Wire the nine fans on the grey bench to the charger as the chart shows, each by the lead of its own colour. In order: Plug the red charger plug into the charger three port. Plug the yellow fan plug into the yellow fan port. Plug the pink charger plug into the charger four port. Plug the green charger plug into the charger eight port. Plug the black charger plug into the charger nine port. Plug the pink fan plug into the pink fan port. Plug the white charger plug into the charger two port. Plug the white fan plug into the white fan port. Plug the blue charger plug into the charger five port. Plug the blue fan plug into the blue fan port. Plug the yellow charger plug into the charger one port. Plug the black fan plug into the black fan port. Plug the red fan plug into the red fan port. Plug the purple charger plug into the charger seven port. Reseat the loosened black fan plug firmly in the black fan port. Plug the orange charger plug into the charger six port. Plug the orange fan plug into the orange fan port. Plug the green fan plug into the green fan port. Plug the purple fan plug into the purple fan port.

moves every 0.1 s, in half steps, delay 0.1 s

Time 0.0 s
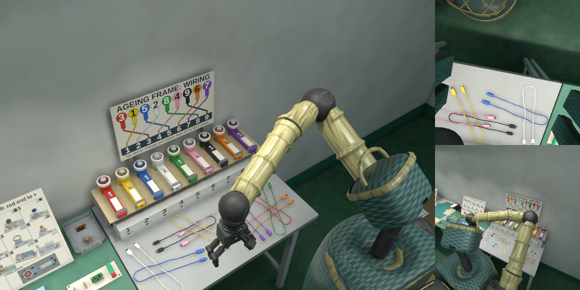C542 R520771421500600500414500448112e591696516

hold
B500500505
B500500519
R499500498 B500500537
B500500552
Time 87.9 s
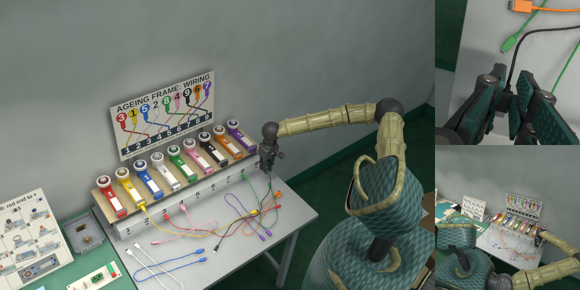C542 R568840579500600499419499442015e680739563

R491544525
R487522520502500499500
R493506510
hold
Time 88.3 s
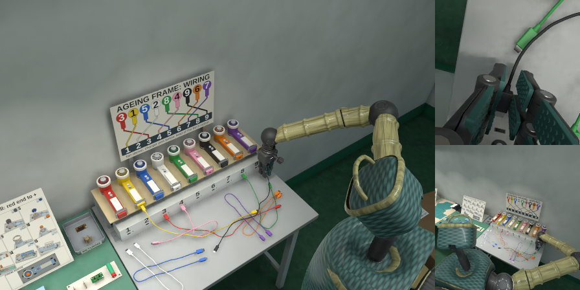C542 R568851585500600499419500442015e675742565

hold
hold
R500500500
R496500501
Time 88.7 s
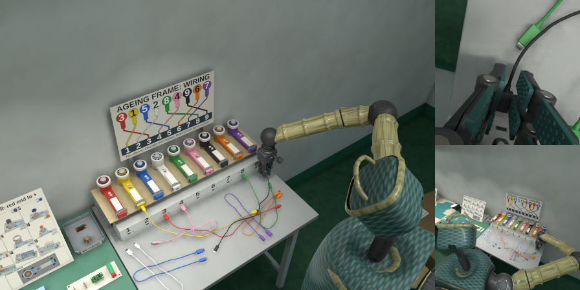C542 R568851585500600500419500442015e675742565

R490498501
R484496502
R485496504499498498500
R488498503
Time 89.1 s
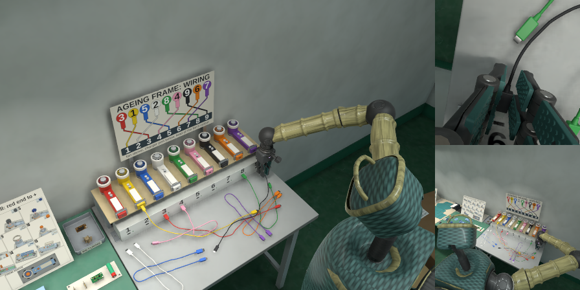C542 R565851586501600500419500441015e671742566

R492498502
R495498504
R495498505
R494500508
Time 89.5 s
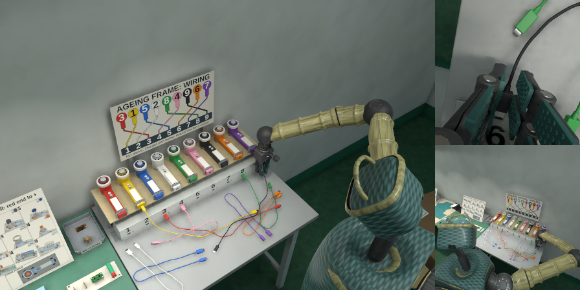C542 R564851587501600499419500441015e670741566

R492500508
R494498508
hold
hold
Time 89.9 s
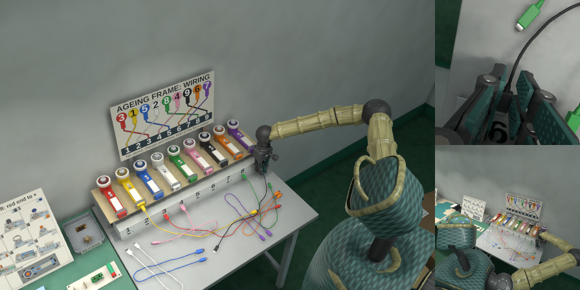C542 R563851588501600499419500441015e668742566

hold
R492500508
R489500513
R487500514503500503500
R489500513
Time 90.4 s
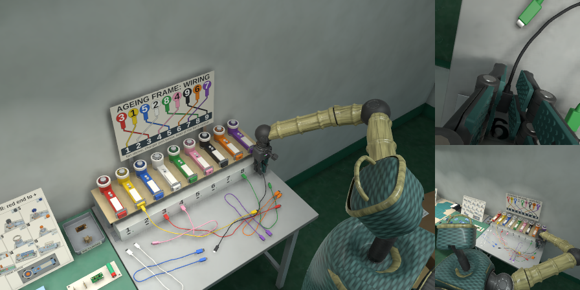C542 R562851589501600499419500441015e667742566

R491502511507500504500
R493502510510500507500
R494502508
R495500505502500501500
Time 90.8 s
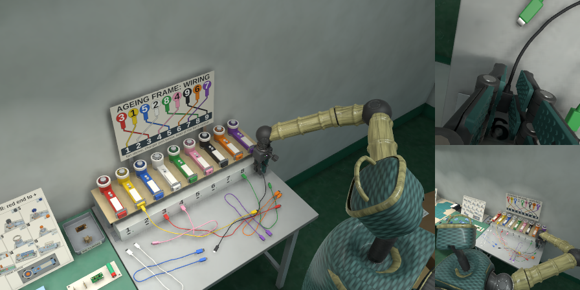C542 R562851589499600502419500441015e669742566

R498498501500500500500
R499498498500500500500
hold
hold
R499498498500500500514
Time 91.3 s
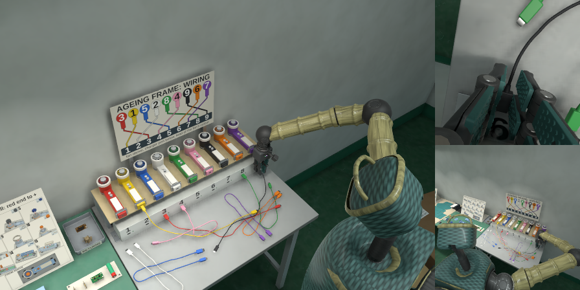C542 R562851589500600501419500441015e669741566

hold
hold
R499500498
R501492496
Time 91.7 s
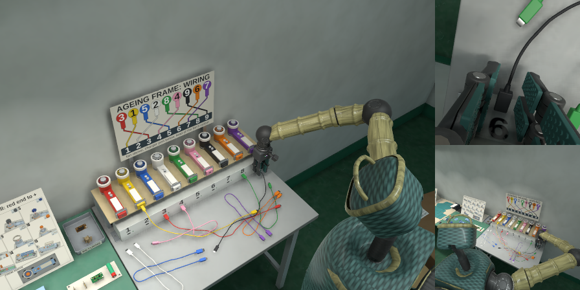C542 R562851589500600501419500441029e669741566

R506478490
R507464479
R502454468e521488494
R481458453500498500500e501488498
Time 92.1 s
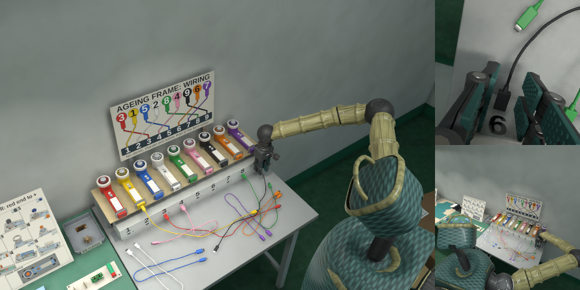C542 R564846586499600502419500441029e673739565

R454472440500496500500e468484503
R432484428499490498500e440482506
R419492417498482499500
R412494415498476501500
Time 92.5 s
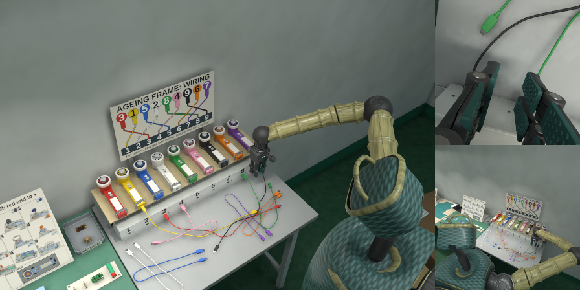C542 R552840572500600501423501436029e661736566

R412494415500472500500
R411496413500472500500
R411496413498472501500
R411496413498472501503
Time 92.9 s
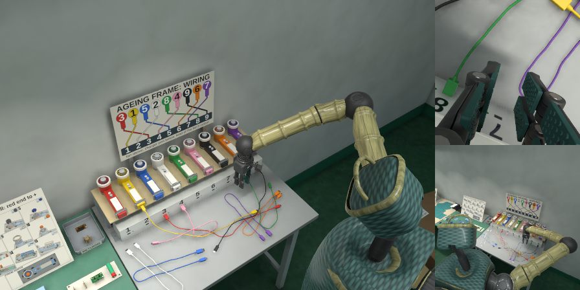C542 R533839552500600501438501422029e639732565

R410496417500472500500
R408498416500470500500e400502484
R408498416498470501500
R409496419498472501505
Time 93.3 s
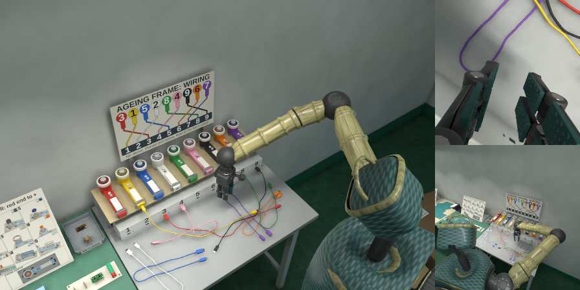C542 R516839536500600501454501411032e622731563

R407498420501472502500
R406498422501472502503
R406498422500472500500
R406500422500472500503
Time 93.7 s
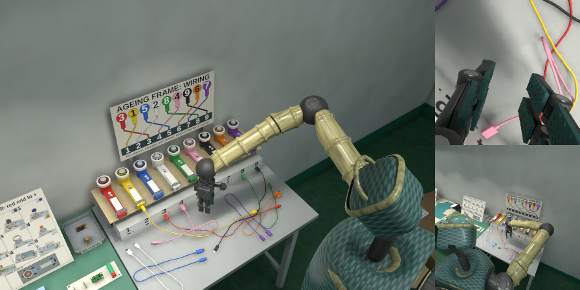C542 R495838518500600500475500403040e598732556

R404500423501472502500
R406500424501474502503
R404498423501474502500
R407506426500478500503
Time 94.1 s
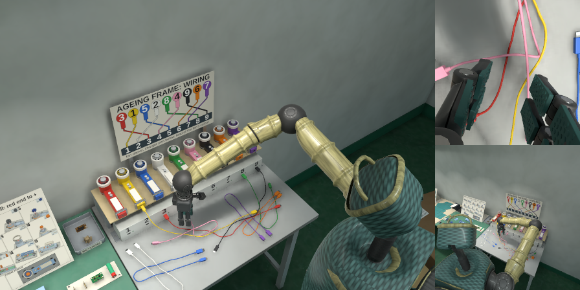C542 R471838499501600500498500400046e571737541

R412518429500486500500
R428534443501494502500
R449550458
R469552478
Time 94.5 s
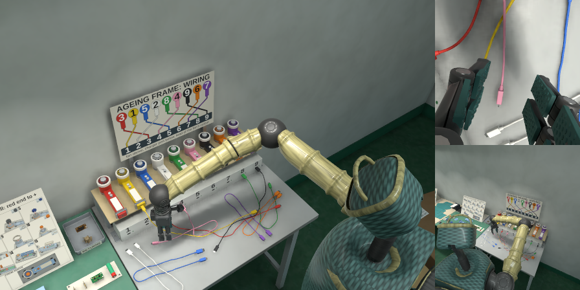C542 R454844484501600500508500400050e555745528

R487542491
R498526499501500502500
hold
hold
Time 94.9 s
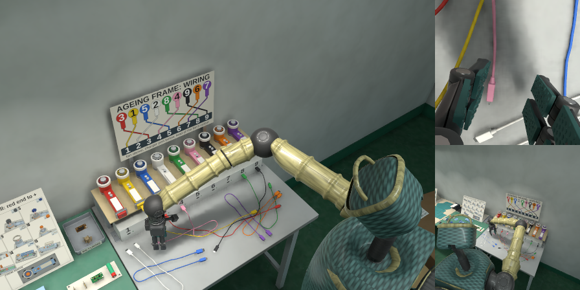C542 R451851482501600500508500400050e553749526

hold
hold
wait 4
R499500498508496498464
R499502496516492498500
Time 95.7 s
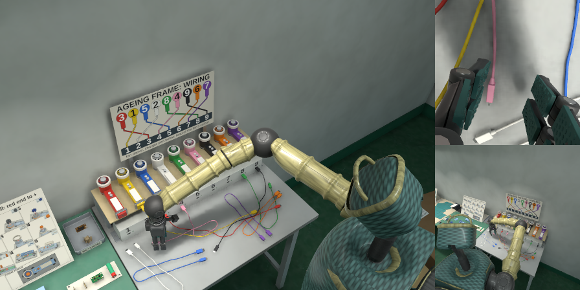C542 R451852482500600500508500400050e553749526

R496504493524490497500
R496506495530488496500
R497508497532486497500
R498510499529488498500
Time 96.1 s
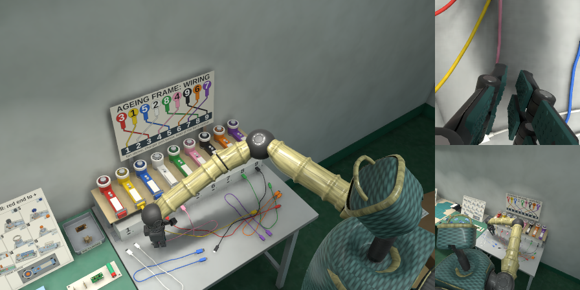C542 R450853481502599517515517403014e547745519

R500514500516494498500
R499514502
R498512507
R499506511
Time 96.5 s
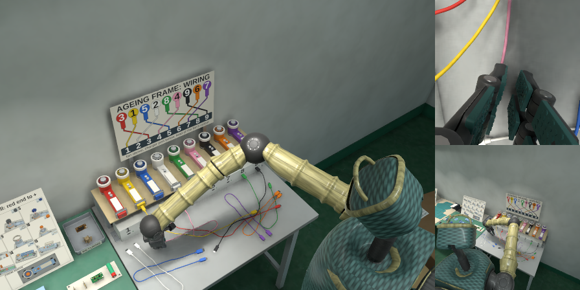C542 R450856481502595530521529407014e543744513

R499504513
R497504513
R496506516
R496506516
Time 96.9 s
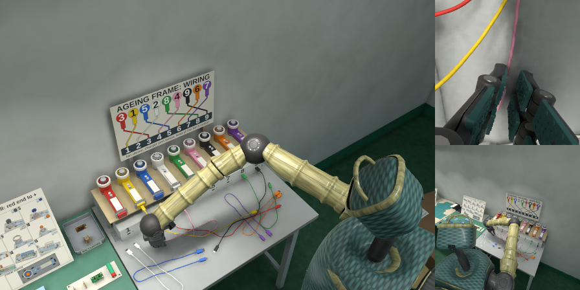C542 R449857484502595530521529407014e543745513

R498506515
R496502516
R497500518
R497502519498500501511
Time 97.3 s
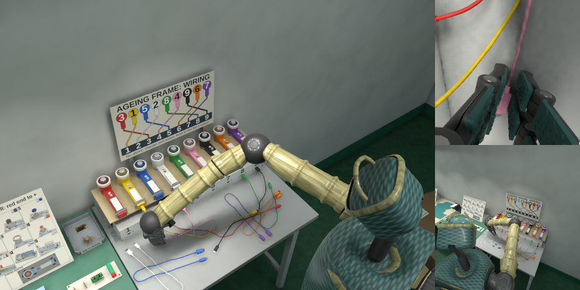C542 R448858488502595530521529407014e544746515

R499500517482498501500
R497500513465500501500
R499504513464500504500
R502508508472500506475
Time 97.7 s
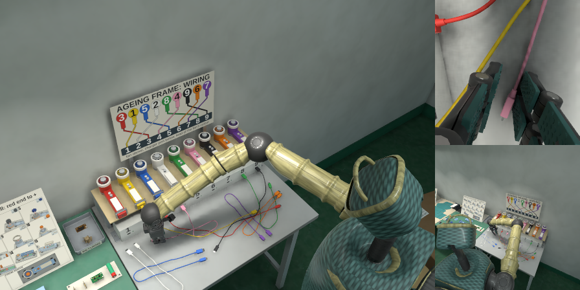C542 R448858491501599514521513403025e550752524

R501506502485500504500
hold
hold
hold
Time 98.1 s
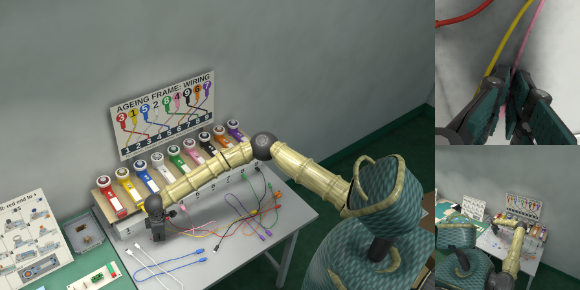C542 R448859492499600504521504402008e553754527

hold
hold
hold
R501500498
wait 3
R501486496
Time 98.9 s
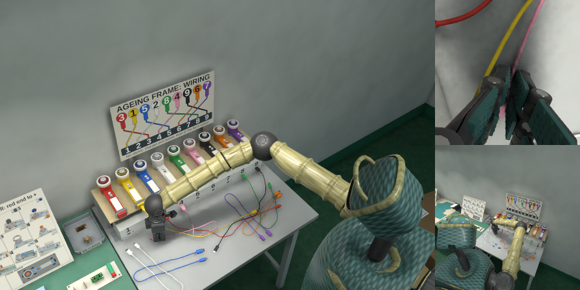C542 R448859492499600504521504402008e553754527

R506468492500504500500
R511444489504512499500
R520430482506520500500
R539428477510530499500
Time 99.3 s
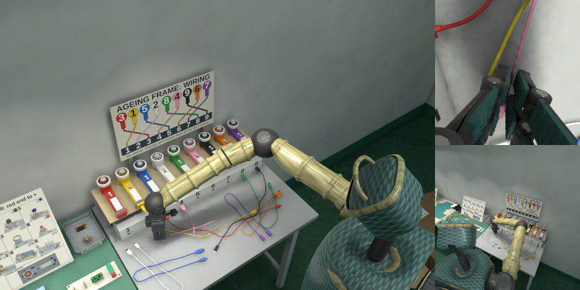C542 R449852490499600505517505402008e554749527

R561434475512540499500
R581448477512544499500
R592462481512544497500e528426505
R597474492511542495500
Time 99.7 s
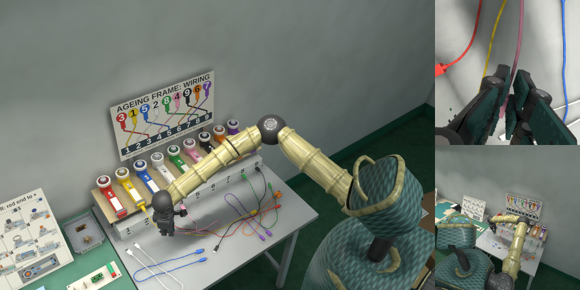C542 R462838485501599514489514402008e559732529

R596484510512542492500
R589498537512542492500
R581510560510544493500
R573518575510544491500
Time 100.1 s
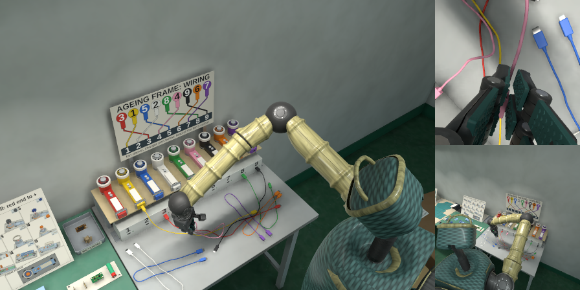C542 R485835489511597523456525414008e569720533

R566522581509544489500
R560524583511544489500
R558526581511544489500
R553534570509540489500
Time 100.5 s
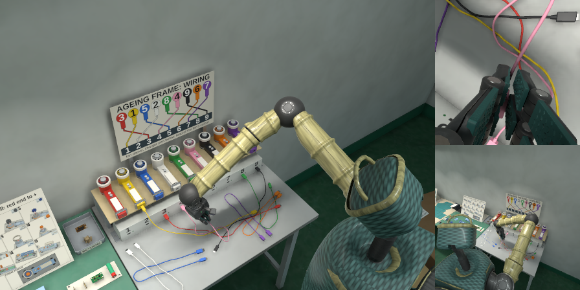C542 R499840507525594524433535435008e575721539

R545546558508536492500
R529560538506530492500
R513566517502520493500
R505554505501510498500
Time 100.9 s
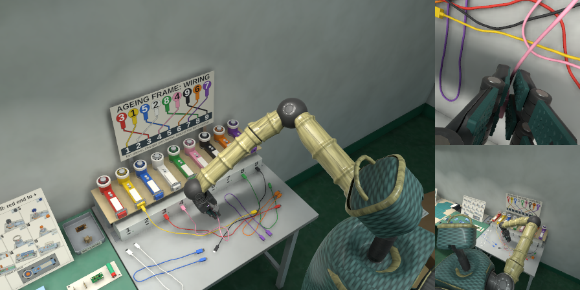C542 R507851518537591520421542456008e575729541

R502534499502504499514
R499514498
hold
R500500500
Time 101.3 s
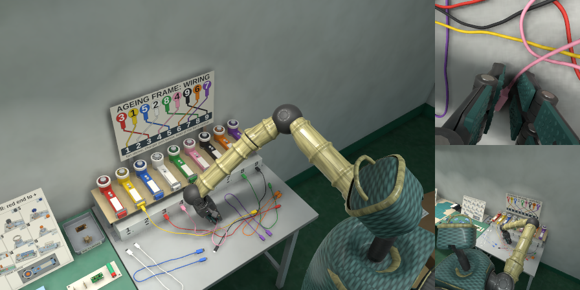C542 R508857518539590519420544458022e574732541

hold
hold
R500496500
R500486500499500502500
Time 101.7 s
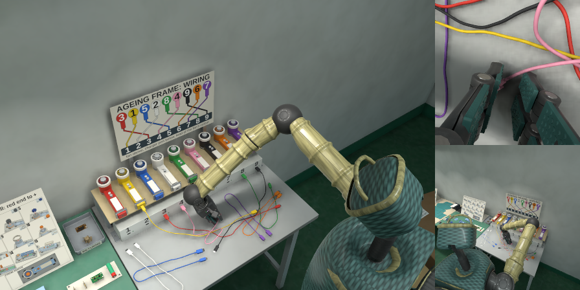C542 R508857518539590519420544458022e574732541

R499476498498500507540
R501478498492500515540
R503486497488500522540
R504490501487500527528
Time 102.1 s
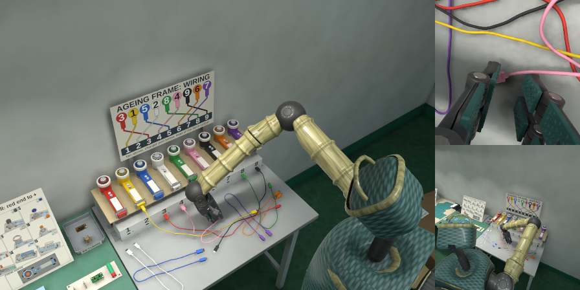C542 R508853518531594516417535457050e582729546

R506492498485500527500
R507494496485500527500
R507494496487500527500
R508494498488500524500
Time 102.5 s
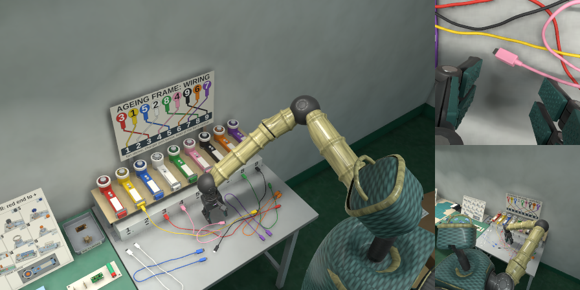C542 R509852517514599507412515454066e593729552

R508494498490500517500
R504496499494500510500
R499500498
hold
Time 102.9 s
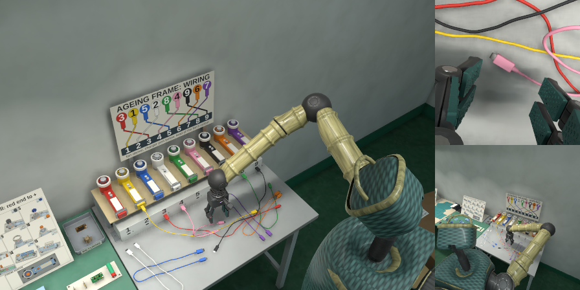C542 R510851517500600500411500454066e604730557

hold
hold
R500500500500512500484
R499500498500526500500
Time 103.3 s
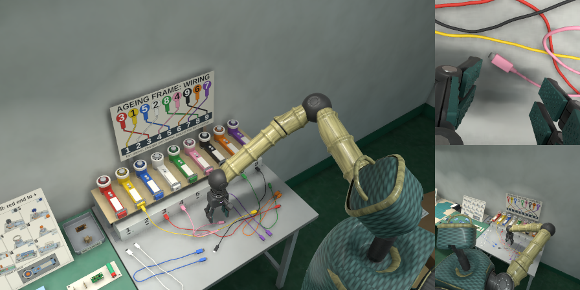C542 R510851517500600500411500455066e604730557

R501500498500540500500
R501500498500554500500
R501500498500568500500
R499500496500578500500
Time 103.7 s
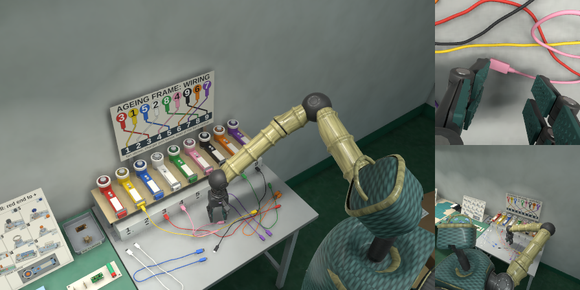C542 R510851517500600500402500482050e603728557

R499498496500582500500
R501498498500584500500
R501500498500586500500
R501500498500584500500
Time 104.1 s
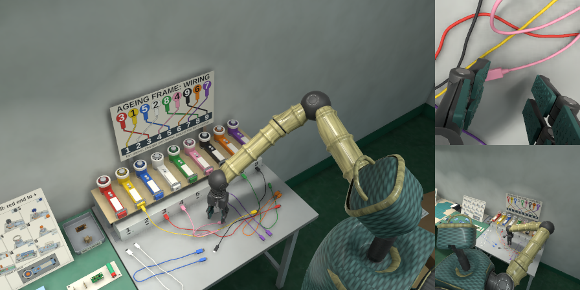C542 R510851516500600500410500543050e602725555

R499500496500582500500
R501500496500580500500
R501500498500570500500
R501500498500558500500
